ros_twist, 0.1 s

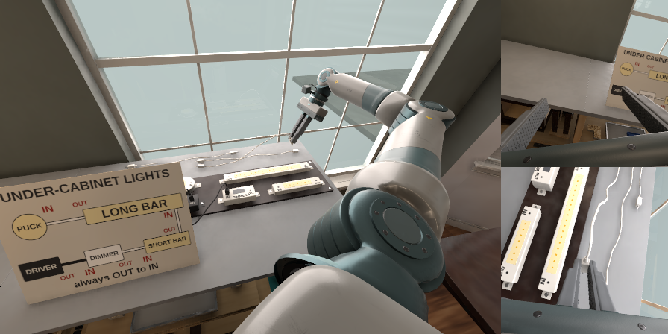R 412 -721 127, 22 40 -89, 85 -53 -2, 13. L 461 470 275, 76 -55 -35, -45 -83 32, 128. Base. Head -50 41. Camera 106 -66 570, 48 -58 -65, -77 -64 0

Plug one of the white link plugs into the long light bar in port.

right_twist: {linear: {x: -0.163, y: 0.006, z: -0.056}, angular: {x: 0.63, y: -0.54, z: -0.26}}
right_gripper: {position: 0.000}
left_twist: {linear: {x: 0.000, y: 0.000, z: 0.000}, angular: {x: 0.00, y: 0.00, z: 0.00}}
left_gripper: {position: 0.128}
cmd_vel: {linear: {x: 0.000, y: 0.000}, angular: {z: 0.00}}
head: {pan: 0.00, tilt: 0.00}
